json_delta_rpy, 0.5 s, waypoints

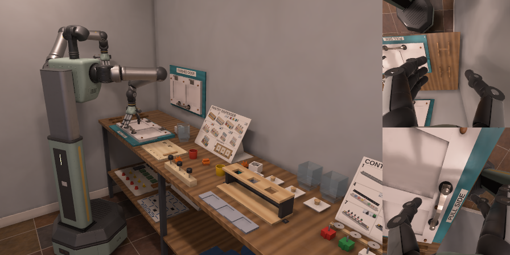R 320 -242 924, 0 1 -100, -99 16 0, 100, tips 0 -61 145, 23 101 131, 0 57 147, -23 98 133. L 578 191 1272, -1 0 -100, 63 77 -1, 76, tips 0 48 145, 23 -46 147, 0 -46 146, -23 -46 147. Base. Camera -1442 -1523 1619, 86 39 -32, 41 -91 0

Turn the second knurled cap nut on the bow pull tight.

{"right": {"position": {"x": 0.1, "y": 0.2, "z": -8.0}, "grip": 0.54, "thumb": {"thumb_x": 0.0, "thumb_y": 13.1, "thumb_z": 0.2}, "index": {"index_x": 0.0, "index_y": 1.1, "index_z": -1.1}, "middle": {"middle_x": 0.0, "middle_y": -21.7, "middle_z": 0.0}, "ring": {"ring_x": 0.0, "ring_y": 4.1, "ring_z": -4.4}}, "left": {"position": {"x": 0.1, "y": 0.1, "z": -0.1}, "grip": 0.61, "thumb": {"thumb_x": 0.0, "thumb_y": 0.1, "thumb_z": -0.1}, "index": {"index_x": 0.0, "index_y": -0.3, "index_z": 0.0}, "middle": {"middle_x": 0.0, "middle_y": -0.3, "middle_z": 0.0}, "ring": {"ring_x": 0.0, "ring_y": -0.3, "ring_z": 0.0}}, "base": {"forward": -0.1, "left": 0.0, "turn_left": 0.0}}
